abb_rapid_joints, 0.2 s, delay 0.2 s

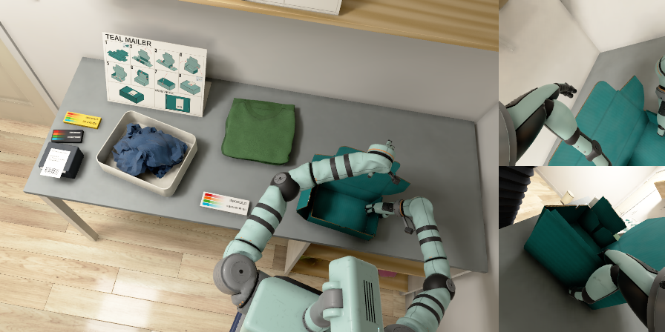R joints 58 37 -47 59 127 -84 -53, 558 -149 20, 0 10 -100, -6 99 10, 20, tips 13 24 104, 18 55 105, 3 56 106. L joints 93 16 -43 66 78 -107 78, 614 -56 308, 3 0 -100, -97 23 -2, 81, tips 12 27 93, 18 -105 94, 4 -105 96. Torso joints 246. Base. Camera -124 168 1496, 41 13 -90, 39 -92 5
T_ROB_R: MoveAbsJ [58.2,37.5,-46.5,58.9,126.8,-83.8,-53.4], vmax, fine, tool0;
T_ROB_R: g_MoveTo 19.6;
T_ROB_R: Set_thumb [12.8,23.6,104.1];
T_ROB_R: Set_index [17.8,55.3,105.1];
T_ROB_R: Set_middle [3.2,56.1,105.7];
T_ROB_L: MoveAbsJ [93.2,16.4,-43.1,66.3,78.2,-107.4,77.8], vmax, fine, tool0;
T_ROB_L: g_MoveTo 80.6;
T_ROB_L: Set_thumb [12.4,26.6,93.3];
T_ROB_L: Set_index [17.8,-104.7,94.3];
T_ROB_L: Set_middle [3.5,-104.7,96.0];
Set_torso [245.7];
Set_base [0.0,0.0,0.0];

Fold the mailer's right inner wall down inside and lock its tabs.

T_ROB_R: g_MoveTo 17.8;
T_ROB_R: Set_thumb [12.7,24.2,103.9];
T_ROB_R: Set_index [17.8,54.5,105.0];
T_ROB_R: Set_middle [3.2,55.8,105.6];
T_ROB_L: MoveAbsJ [89.4,16.3,-44.9,70.7,75.9,-106.8,80.6], vmax, fine, tool0;
T_ROB_L: Set_thumb [12.4,16.6,99.5];
T_ROB_L: Set_index [17.8,-85.4,105.6];
T_ROB_L: Set_middle [3.6,-84.6,105.5];
